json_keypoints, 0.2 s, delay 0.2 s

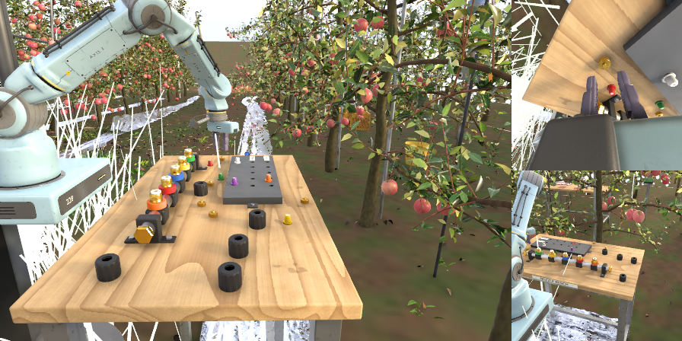R 523 289 902, 0 0 -100, 82 -57 0, 27. Camera 638 -800 1155, 1 95 -30, 100 -1 0
{"arm": {"points": [522.6, 289.2, 1021.6, 503.1, 302.4, 901.5, 542.0, 275.4, 901.6]}}

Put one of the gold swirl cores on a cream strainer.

{"arm": {"points": [524.2, 292.6, 1017.0, 505.2, 306.0, 897.0, 544.0, 278.9, 897.1]}}
